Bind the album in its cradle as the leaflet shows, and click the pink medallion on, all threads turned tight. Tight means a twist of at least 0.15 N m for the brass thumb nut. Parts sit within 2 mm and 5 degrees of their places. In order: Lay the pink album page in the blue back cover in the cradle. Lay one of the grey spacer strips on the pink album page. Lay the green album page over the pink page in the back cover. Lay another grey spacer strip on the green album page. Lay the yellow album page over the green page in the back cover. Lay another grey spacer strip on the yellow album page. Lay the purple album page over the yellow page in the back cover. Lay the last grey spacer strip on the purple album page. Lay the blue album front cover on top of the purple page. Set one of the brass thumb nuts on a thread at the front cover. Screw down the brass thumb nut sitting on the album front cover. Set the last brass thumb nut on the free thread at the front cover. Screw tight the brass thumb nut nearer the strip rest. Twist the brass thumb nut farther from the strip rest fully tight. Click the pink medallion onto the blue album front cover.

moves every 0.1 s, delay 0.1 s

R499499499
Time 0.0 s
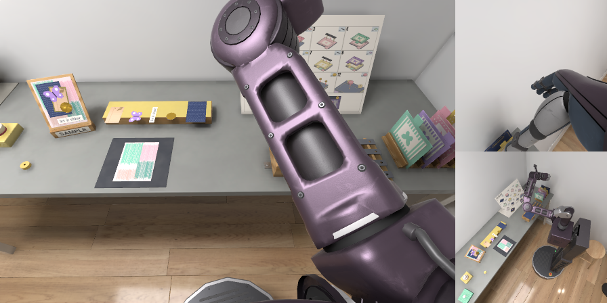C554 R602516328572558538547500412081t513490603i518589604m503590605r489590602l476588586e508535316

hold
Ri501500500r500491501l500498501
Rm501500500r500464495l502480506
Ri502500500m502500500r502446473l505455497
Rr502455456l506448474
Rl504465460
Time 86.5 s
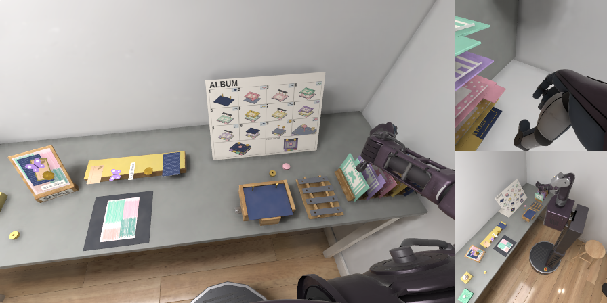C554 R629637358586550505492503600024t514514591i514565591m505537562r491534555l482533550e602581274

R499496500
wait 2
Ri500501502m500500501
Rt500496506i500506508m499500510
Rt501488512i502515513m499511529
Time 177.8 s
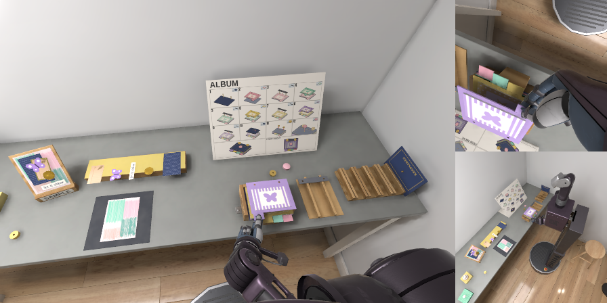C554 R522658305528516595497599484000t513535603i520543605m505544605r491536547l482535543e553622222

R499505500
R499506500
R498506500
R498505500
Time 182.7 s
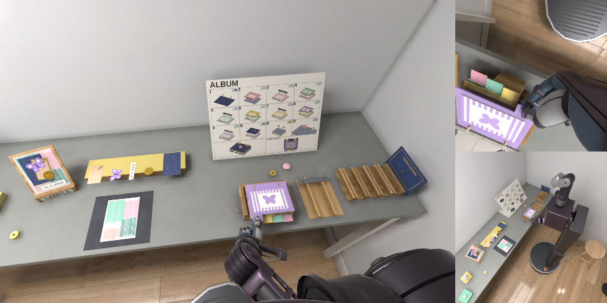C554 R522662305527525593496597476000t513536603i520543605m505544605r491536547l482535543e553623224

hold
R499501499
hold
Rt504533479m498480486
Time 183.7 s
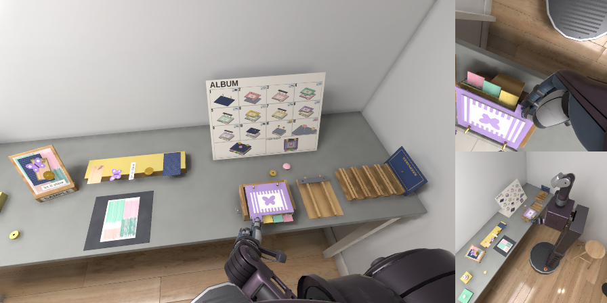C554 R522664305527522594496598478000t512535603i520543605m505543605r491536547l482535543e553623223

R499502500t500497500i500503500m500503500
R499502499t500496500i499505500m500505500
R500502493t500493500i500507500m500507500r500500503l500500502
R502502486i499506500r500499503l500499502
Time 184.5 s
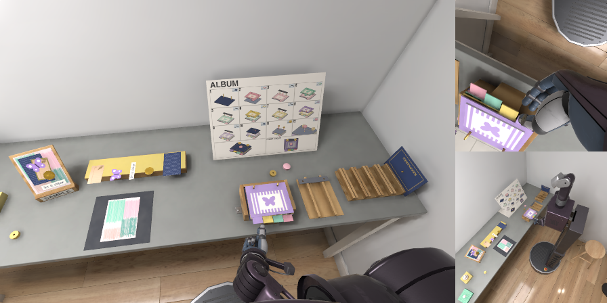C554 R527666299520519596502598480012t513527604i520552605m505552605r492534552l482533547e560619219

R543495506501476484500t500493500r500500502l500500501
R543494508501476484500
R542493508502476484500i500503500l500500501
R542493509502476484500m500501500l500500501
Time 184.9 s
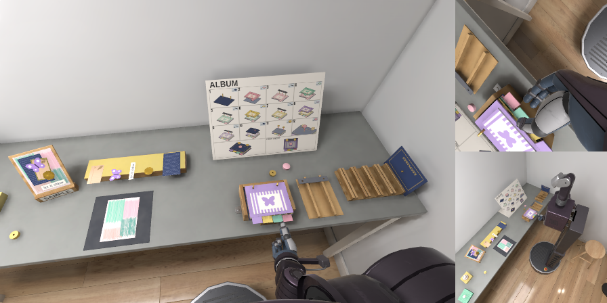C554 R543664300492517598529595486025t512521604i520558605m505558605r492534555l482533548e584608224

R542494510501476484500
R542493511501476484500l501500501
R540493512501476484500
R539493512502477484500
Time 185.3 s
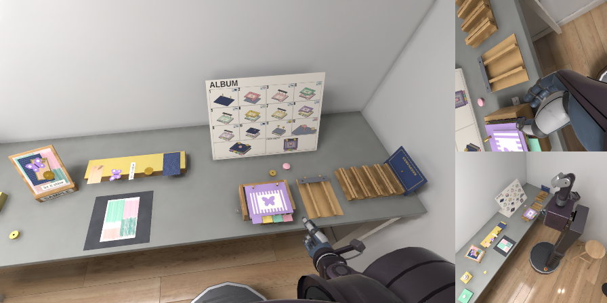C554 R560661304462520590552586503027t512520605i520559605m505559605r492534555l482533549e602590234

R537494513502477484500l500500501
R536494513502477483500e514467526
R534495514502477483500
R530496515503477484500
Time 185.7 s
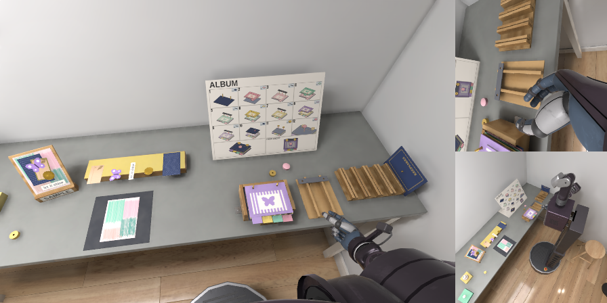C554 R575659308439530574565571525027t512520605i520559605m505559605r492534555l482533550e610575244

R526497516503477484500
R523497516504477483500
R519498518505477483500
R514500520505477483500
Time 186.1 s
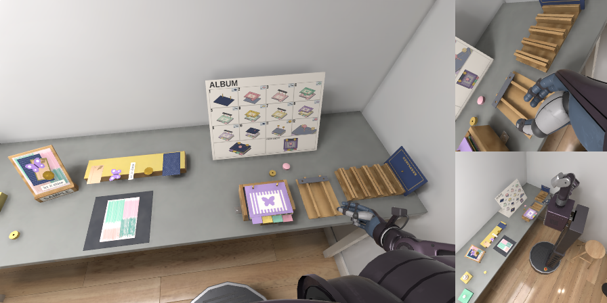C554 R587658313426543552567554550027t512520605i520559605m505559605r492534555l482533550e612568251

R507502521506478482500
R499504522507479482500
R491507524508479483500
R484509526509478483500
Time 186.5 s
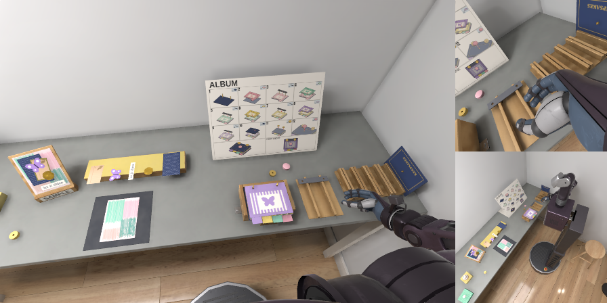C554 R591660321426558533558533575027t512520605i520559605m505559605r492534555l482533550e611570256

R481509526509479482500
R481508525508480481500
R482507523506480479500
R483505522505481478500
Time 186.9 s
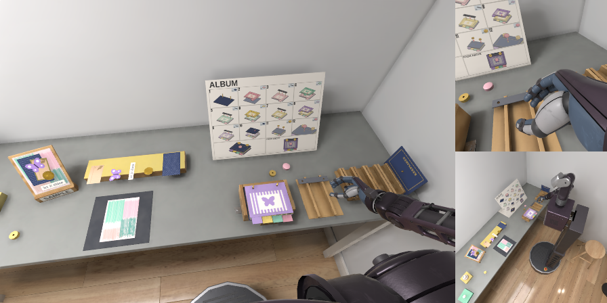C554 R585664332435573519538510592027t512520605i520559605m505559605r492534555l482533550e607578261

R485503520504483478500
R488501518502484477500
R490499516501485475500
R492498515501486475500
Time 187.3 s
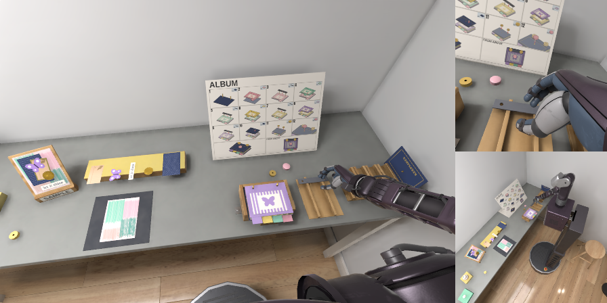C554 R580666340458590509514497599027t512520605i520559605m505559605r492534555l482533550e604580268

R492500514500487475500
R492503513500488476500
R494509509500491482500
R496513504500495490500
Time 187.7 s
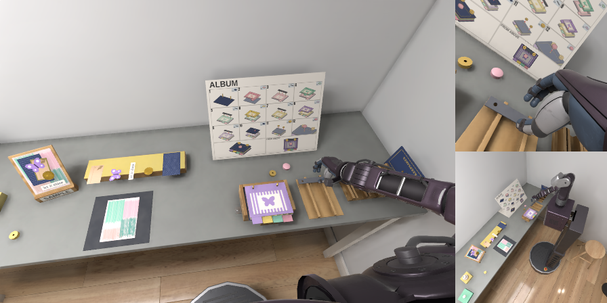C554 R578667346491599504493495600027t512520605i520559605m505559605r492534555l482533550e602580275

R498510501
hold
hold
hold
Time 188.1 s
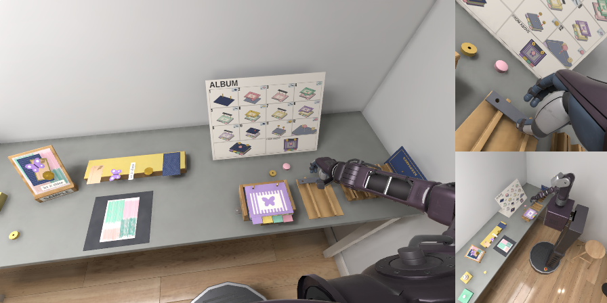C554 R578671347500600504488496599027t512520605i520559605m505559605r492534555l482533550e599583277

R500507499
R501514499500501500500
R500516499
R499512499
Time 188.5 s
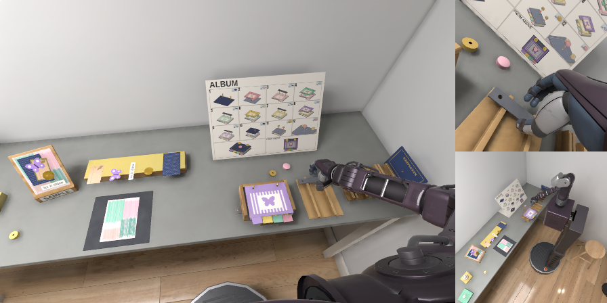C554 R578675347499600504489496599027t512520605i520559605m505559605r492534555l482533550e598585277

R499507499
hold
hold
Rt500505500i500495500m500495500
hold
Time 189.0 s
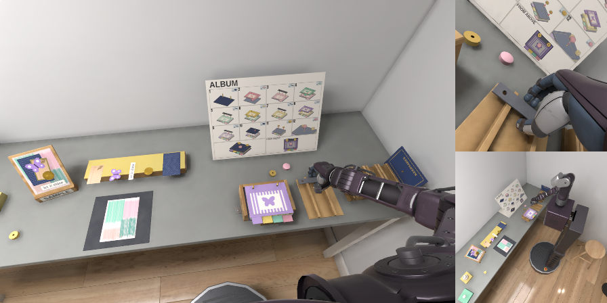C554 R578677347499600504489496599027t512520605i520559605m505559605r492534555l482533550e597588277

Rt500505500i500495500m500495500
Rm500498500
Rt500504499m500498499l500500499
Rt501506498i499498499m500498499r500500497l500500498
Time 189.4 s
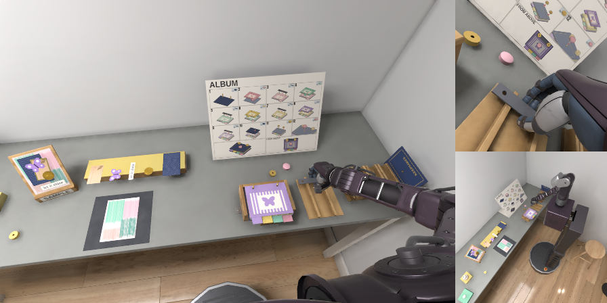C554 R578677347499600504489496599018t512524605i520554605m505554605r492534555l482533550e597588277

Rt501507498i499496499m500496499
Rl501500498
R499498500t500505499r500500498l501501498
R499490500r500500498
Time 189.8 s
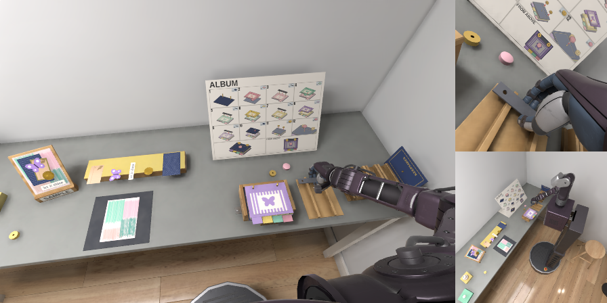C554 R578677347499600504489496599017t513525604i520554605m505554605r492534552l482533548e597588277

R498482499l500500498
R495474498
R491469496t500506499r500501499l500500499
R481463494
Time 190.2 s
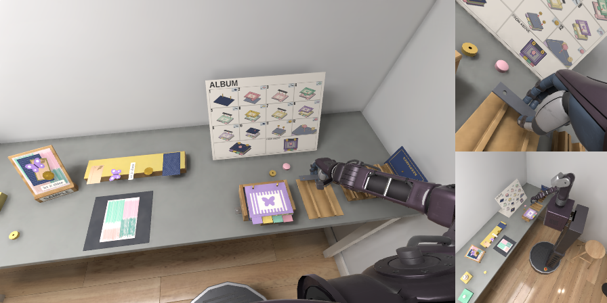C554 R577669347500600504489496599017t513524604i519554605m505553605r492534551l482533546e600583276

R470462491
R457471488
R449484487
R444494487e489518507
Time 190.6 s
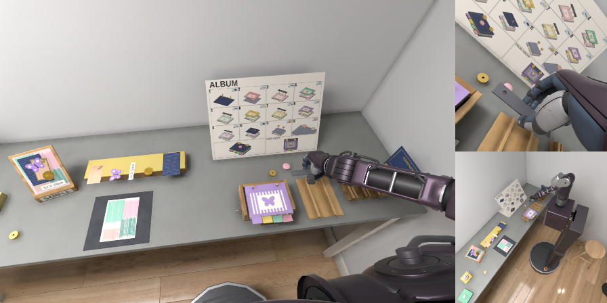C554 R563656343500600504489496599017t512524605i519554605m505553605r492535550l482534545e603576275

R443500488e484524509
R445502489e480527509
R449502489e479527508
R460501491
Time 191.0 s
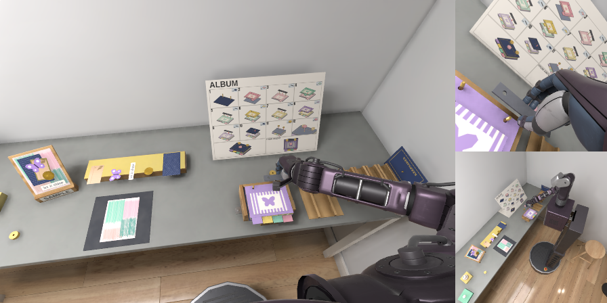C554 R541656338500600504489496599017t512524605i519554605m505553605r492535550l482534545e597586278

R473501494
R486500497
hold
R499500499
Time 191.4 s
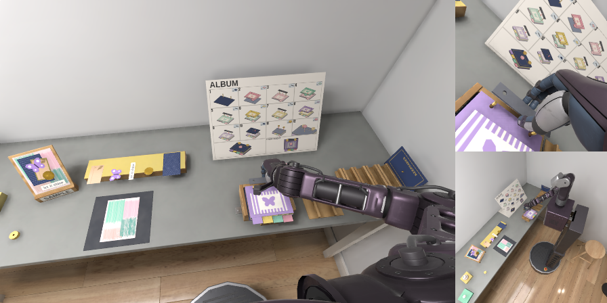C554 R531656336500600504489496599017t512524605i519554605m505553605r492535550l482534545e591593280

hold
hold
R499502498
R500505496499499500500
R500506495498499499500
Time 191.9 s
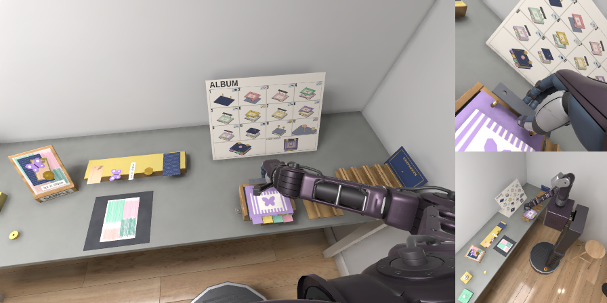C554 R531657336499600504489496599017t512524605i519554605m505553605r492535550l482534545e591593280

R500505495498499499500
R499503497
R499502498499500500500i500498499
hold
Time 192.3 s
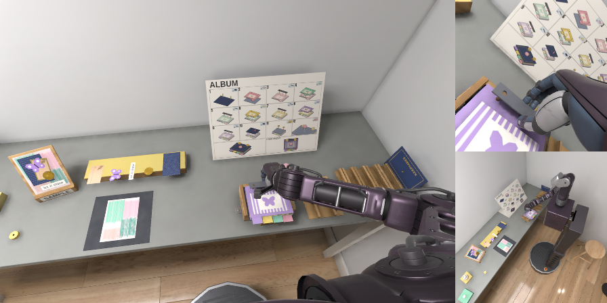C554 R532659334500600502488498599017t512524605i519554605m505553605r492535550l482534545e591594280

hold
R499502500
R499505500
R498505500
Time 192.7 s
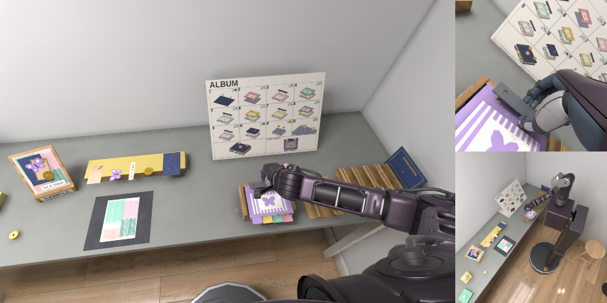C554 R532660334500600501488499599017t512524605i520554605m505553605r492535550l482534545e591594280

hold
hold
R500500499
R500501499
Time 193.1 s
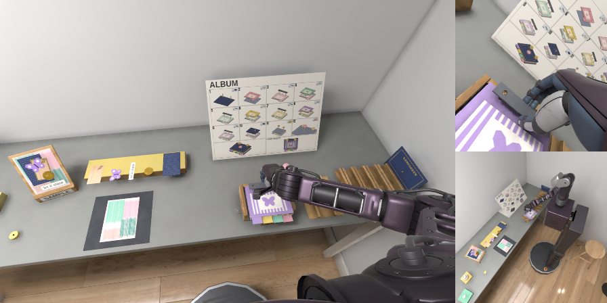C554 R531661334500600501488499599017t512524605i520554605m505553605r492535550l482534545e590595279

R500501500
hold
R498500500
hold
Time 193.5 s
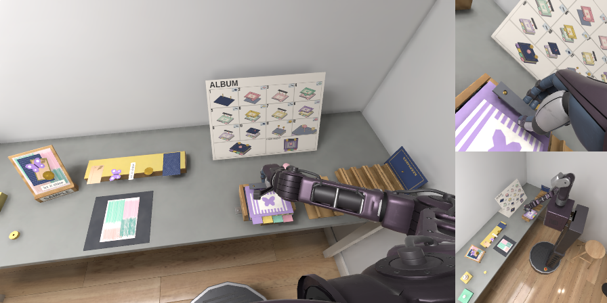C554 R532661334500600501488499599017t512524605i520554605m505553605r492535550l482534545e590595279

R499500499
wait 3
Rt500503499i500499500m500498499
Rt499500500i500499500m500499500
Rt500498500i500502500m500502500
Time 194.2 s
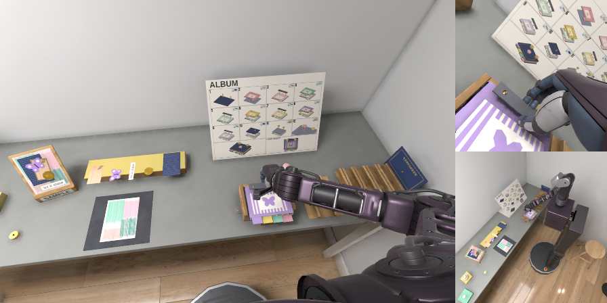C554 R531661334500600501488499599017t512524605i520554605m506554605r492535550l482534545e590595279

Rt500496500i500504500m500505500
hold
Ri500502500r500500501l500500501
Ri500501500r500500502
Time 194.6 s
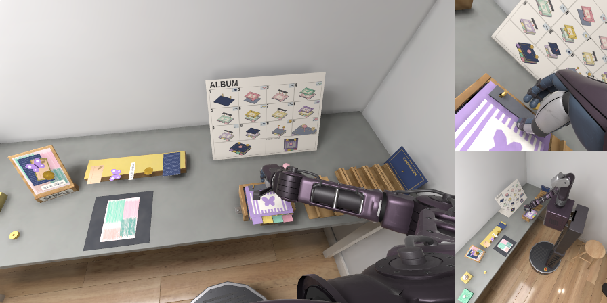C554 R531661334500600501488499599025t512520605i520557605m506558605r492535550l482534545e590595279

Rr500500503l500500502
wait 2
Rr500500502l500500501
Rl500500501
Rl500500501
Rr500499501l500500501
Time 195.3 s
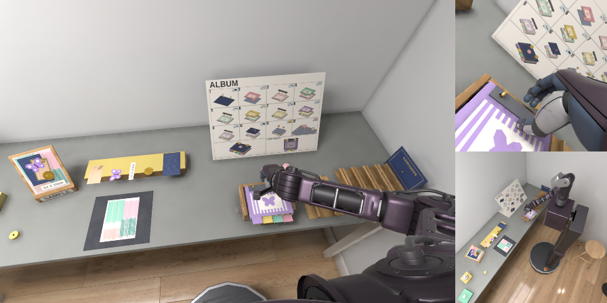C554 R531661334500600501488499599026t512520605i520558605m506559605r492535555l482534549e590595279

hold
R500496500t501503499m500498499l501499501
R502489500500501500500t501507499i500498500m500497499r500500499l501499500
R512485503500505501500t501502500i500500501m500499500r500500501l501499501
R528486507501511502500t500505500i500498500m500498500r500500499l500500499
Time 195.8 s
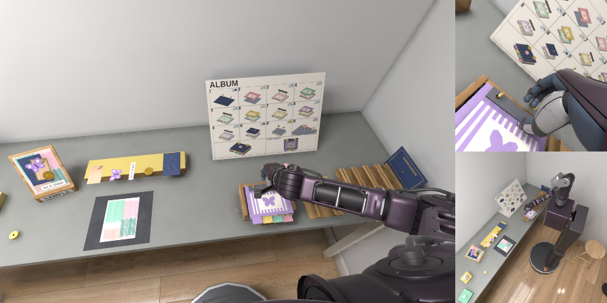C554 R532659335500600501489499599021t513524604i520557605m506557605r492534555l482533549e591594279

R543490511501516504500t500500501i500497500r500500501l500500501
R553494513501520505500t500503499i500497499r500500499l500501500e521475491
R557496514501521505500t500499500i500499500m500501500r500500501l500500501
R557496514502521504500m500499500
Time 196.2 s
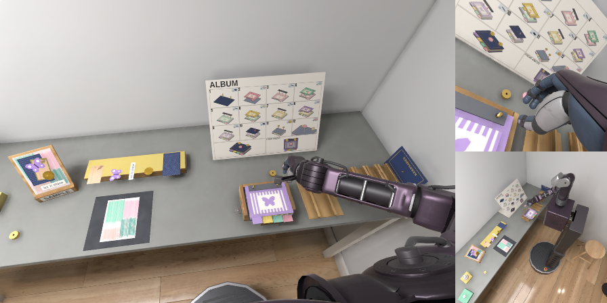C554 R551655339494600503514498599017t513526604i520555605m506555605r492534555l482533550e598586276

R557497513502522504500
R558497513502522505500
R558496512502522505500i500499500
R558495511503522505500
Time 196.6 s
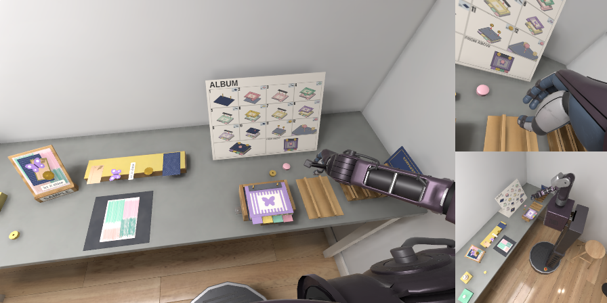C554 R575654345489599508543497590018t513525604i520555605m505554605r492534556l482533550e604578273

R558494510504522504500
R558493509504522504500
R558492508505522504500
R558492506506522504500
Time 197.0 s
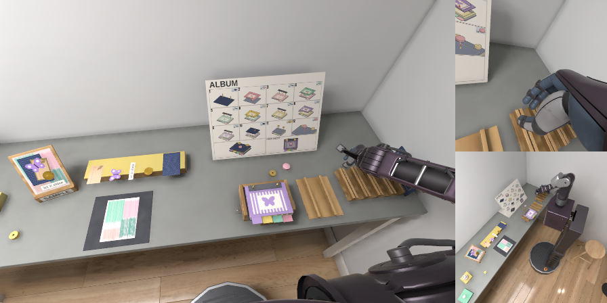C554 R599651349486597517569497572017t513525604i520554605m505554605r492534556l482533550e606572271

R558491505506522504500
R557490504506522504500
R557490503507522504500e499499504
R557490502507522504500
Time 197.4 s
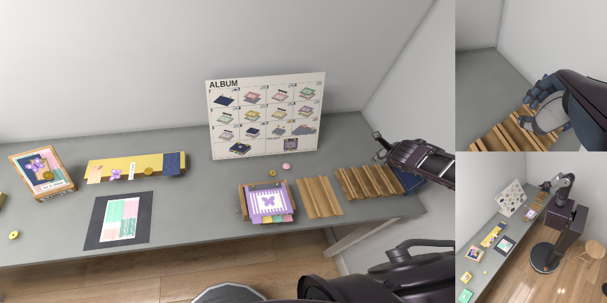C554 R624648352487594530589498546017t513525604i520554605m505554605r492534556l482533550e607570271

R556490503507521503500
R553492503507520503500
R542498502506517502500
R525506500503511501500
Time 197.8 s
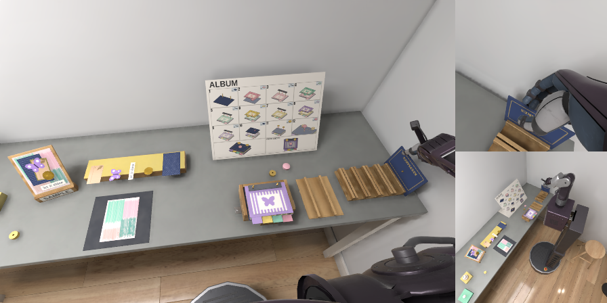C554 R648644353492590543598500518017t513525604i520554605m505554605r492534556l482533550e605573273

R509508500501505500500
R501504500
hold
hold
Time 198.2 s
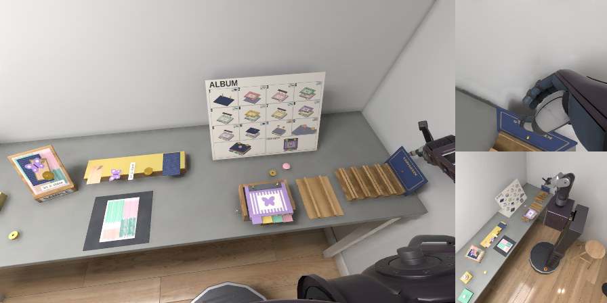C554 R653646353495589545599500511017t513525604i520554605m505554605r492534556l482533550e602578277

hold
hold
R498499499
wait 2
R498506499
R497513499
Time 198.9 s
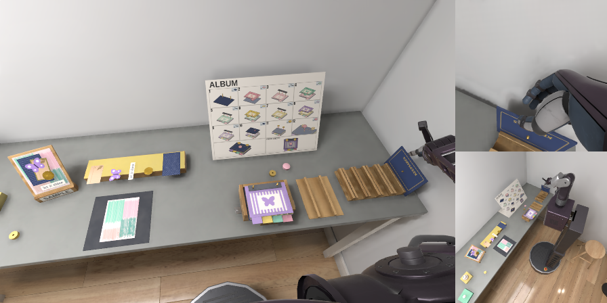C554 R653647353495589545599500511017t513525604i520554605m505554605r492534556l482533550e601578277

R497516499
R498515499t500504500i500495500m500496500
R498509499
R498504499500500500500t500504500i500495500m500496500
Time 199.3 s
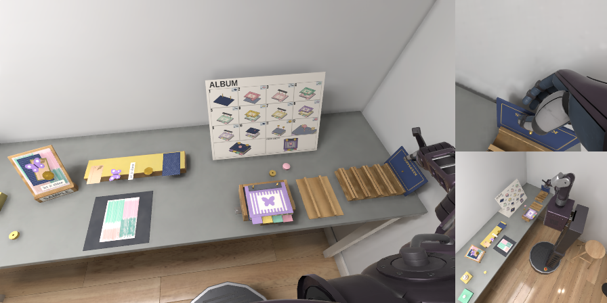C554 R652653353495589545599500511014t513526604i520552605m506553605r492534556l482533550e597583280

Rt500504500i500495500m500496500
Rt500504500i500495500m500496500
Ri500494500m500496500
Rt500504500i500495499m500496500
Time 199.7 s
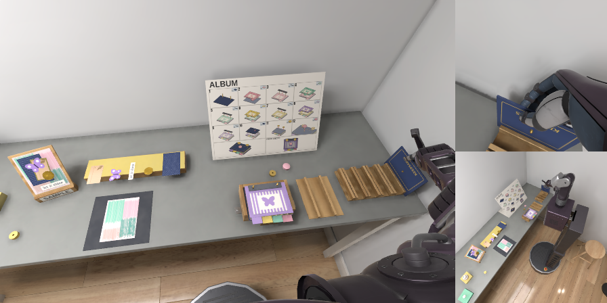C554 R652654353495589545599500511004t513531604i520546606m506548605r492534556l482533550e596584282

Rt500504500m500496500
Rt499500500i500498499
Rt501516494i497492497m499494497r500500499l500500499
Rt504530483i495484493m498488492r500500497l500500498
R498498499t507539473i494479489m498483488l501500498
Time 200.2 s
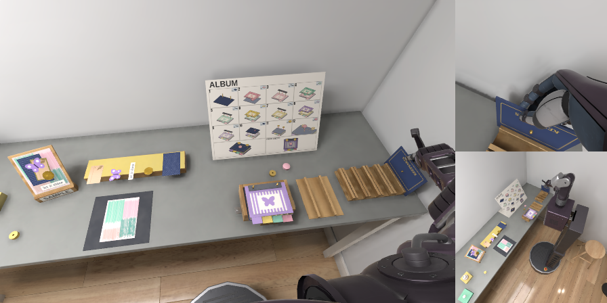C554 R652654353495589545599500511000t513532605i520544605m505544605r492534556l482533550e596584282

R497491499t506537474i494479488l501500498
R497484498t506537475i493478488m496483489r500500498l501500498
R497478498m497482488r500500498
R495475498501499502500r500500498l500500498
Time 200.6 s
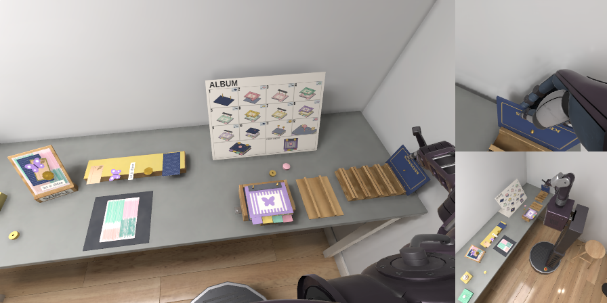C554 R652651353495589545599500511000t513534604i520543606m506544604r492534553l483533547e599582279

R485475500502498508500
R473476501504496515500r500500498l500500498
R463482503505495520500
R458489503506494524500
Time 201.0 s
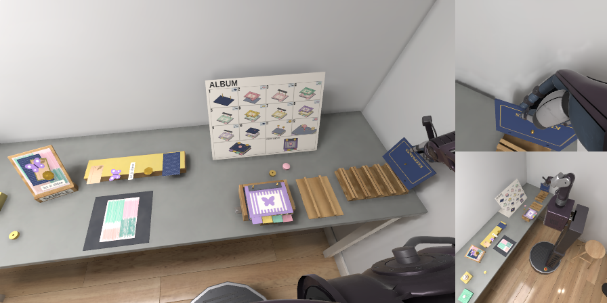C554 R646641354484587548599510514000t512534604i520542605m506544604r492534551l482533545e605572273

R457495504507494525500r500501498l500501499
R459497504507494523500
R461497504508496523500
R462496503509498523500
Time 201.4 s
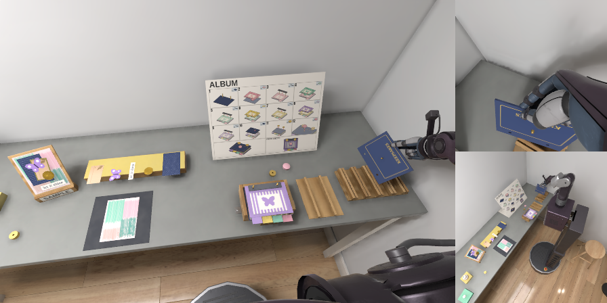C554 R629638356454572552589539524000t512534604i520542605m506544604r492534548l482534544e608566270

R463494503511500523500r499501499l500501499
R464492503513502523500
R467490502515504523500
R469489501516507522500
